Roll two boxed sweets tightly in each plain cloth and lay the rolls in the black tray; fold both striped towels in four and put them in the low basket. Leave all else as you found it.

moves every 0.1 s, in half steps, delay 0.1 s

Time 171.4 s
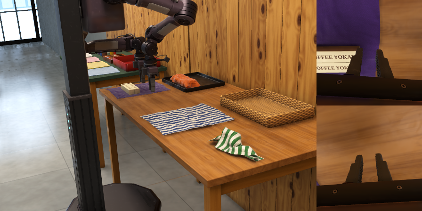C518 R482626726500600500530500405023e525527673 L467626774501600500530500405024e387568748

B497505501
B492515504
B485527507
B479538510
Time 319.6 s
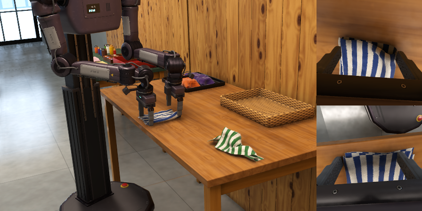C518 R475642656495599509459490590100e390573661 L508636673493599514541515410101e459574735

R494498511
R492498512
R492496512
R494492509
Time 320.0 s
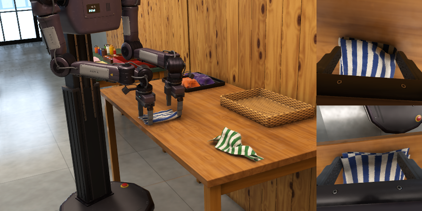C518 R475642658495599509458490590100e389573662 L508636673493599514541515410101e459574735

R495490507
R495492507
R495492507
R495492505
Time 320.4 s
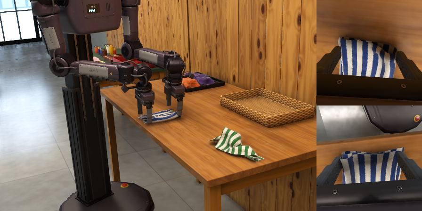C518 R474640660495599509459490590100e388573663 L508637673493599514541515410101e459574735

R497492505
R495492505
R495492507
R495494505
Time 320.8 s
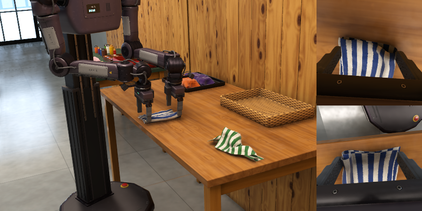C518 R473638661495599509459490590100e387573664 L508636673493599514541515410101e459574735

R496496503
hold
hold
L499500496
L501500494
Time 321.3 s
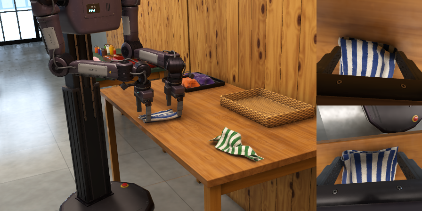C518 R473638662495599509459490590100e387573664 L508637673493599514541515410101e459574735

L503500493
L501502494
L499506496
L500508498
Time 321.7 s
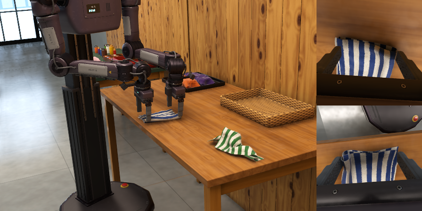C518 R473638662495599509459490590100e387573664 L508637671493599514541515410101e460574734

L500510498
L498512498
L498510500
L498506500
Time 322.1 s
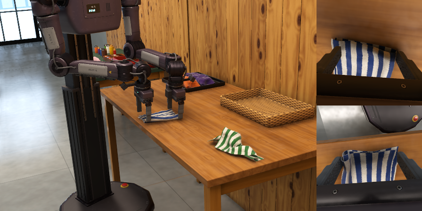C518 R473638662495599509459490590100e387573664 L508640671493599514541515410101e462574734

L496504503
L495500507
L494498511
L492498514
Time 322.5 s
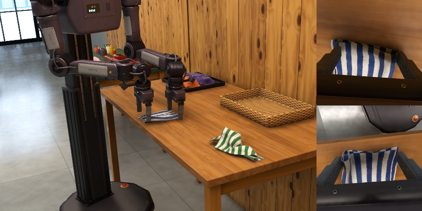C518 R473638662495599509459490590100e387573664 L508641672493599514541515410101e462574735

L492496512
L494492509
L495490507
L497492505
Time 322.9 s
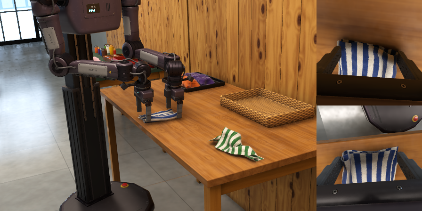C518 R473638662495599509459490590100e387573664 L507640674493599514541515410101e460574737

L497494505
L497494505
L497492505
L497492505
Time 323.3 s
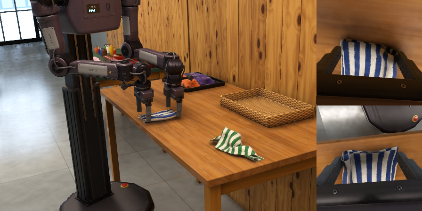C518 R473638662495599509459490590100e387573664 L507639675493599514541515410101e458574737

L495494505
L495494505
hold
hold
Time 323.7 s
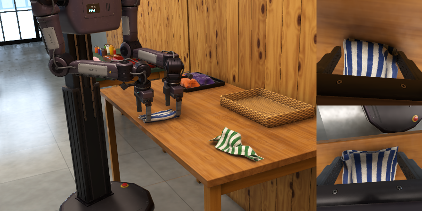C518 R473638662495599509459490590100e387573664 L506638676493599514541515410101e457574738

hold
R500500500500500498494 L500498498500500500494
R500500498 L499498496
R501500492500500500500 L501500492
R504500487 L502502489500500500494
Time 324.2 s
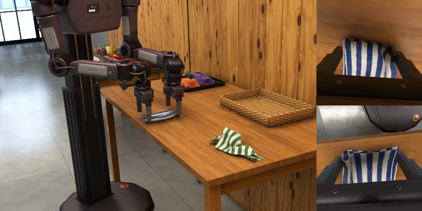C518 R473638661496599509458490590100e387573664 L506637676493599514541515410095e457574737

R506502487500500500494 L506502487
R504502487 L506502487500500498494
R504502487500500500494 L504504487
R504502487498500498500 L502504489498500498494
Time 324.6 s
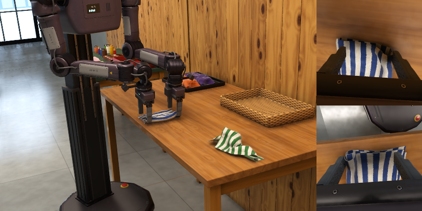C518 R475639658495599509459490590082e389573663 L508638672494599514541515410083e460574736

R504504487496500499494 L504504487496500499500
R504504487496500499500 L504504487493500497494
R504504487495500497494 L504504489491500496500
R502504489495500497500 L502504491491500496494
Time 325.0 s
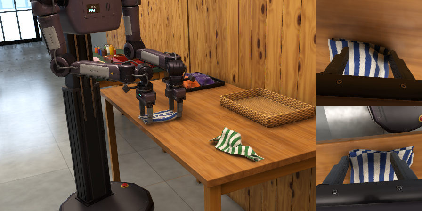C518 R476639656496600507458492591076e390573661 L509639670495599511541512410072e462574735

R501504492493500497494 L501504492491500496500
R502502491493500497500 L501504492491500496494
R502502491493500497494 L502502491491500496500
R502502491495500497500 L502500491491500496494
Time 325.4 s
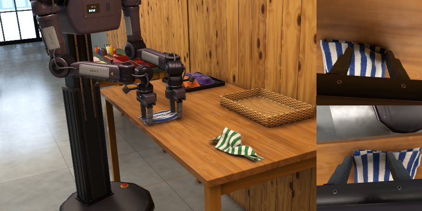C518 R477640653498600503458497591064e389573657 L510641668498600504542505409060e463574738

R501500492497500496494 L501500494493500497500
R501498494 L501500494498500500494
R501498496500500500494
L499498496500500500494
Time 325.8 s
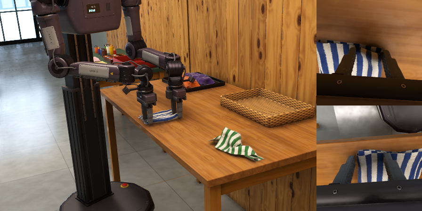C518 R478641652500600500458500591052e389573655 L511641666500600500542500409048e464574739

R500498498500500500494
L498498500500500498494
R498498500500500500494 L498498502
L498498502500500500494
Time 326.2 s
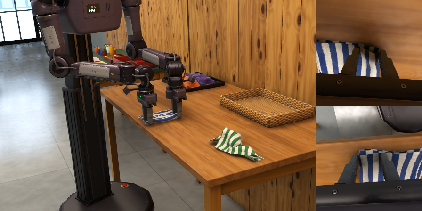C518 R478641651500600500458500591040e389573655 L511641666500600500542500409036e464574739

R498500500500500500494 L498498500
L498498498500500500494
R498498500500500498494
R496494503498500498500 L496494503498500500494
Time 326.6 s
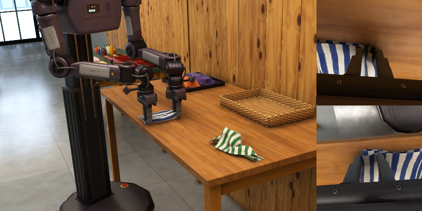C518 R478641651500600500458500591023e390573655 L511641666500600500542500409024e464574739

R495486507496500499494 L495484507496500499500
R494478509495500497500 L494478509495500497494
R492472512493500497494 L494474511493500497500
R492470514493500497500 L494470511493500497496
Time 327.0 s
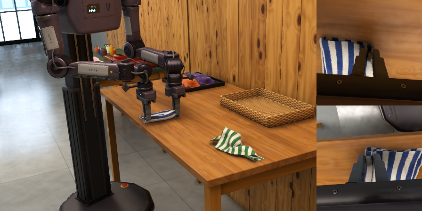C518 R478638652501600498458503591016e388573655 L510638667501600498542497409012e461574741

R492470512493500497496 L494470511493500495500
R492474512493500497500 L494472511493500497497
R494476511493500497497 L494476509495500497500
R495482507 L495482507495500497500
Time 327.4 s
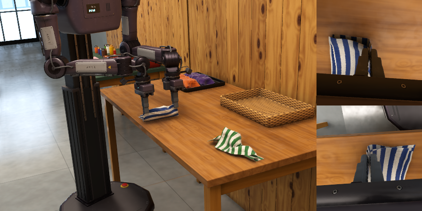C518 R476632655504600492458508591005e385574653 L509632669503600492542491409004e456573744

hold
R498498502500500500500 L498498500500500500500
L498498500500500500504
R498498500500500500504 L498498500500500500500
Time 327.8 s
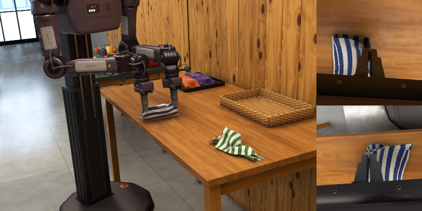C518 R476630656504599491459510590003e384573652 L509630670505599490541489410004e454573745

R498498500
hold
R498500500
hold
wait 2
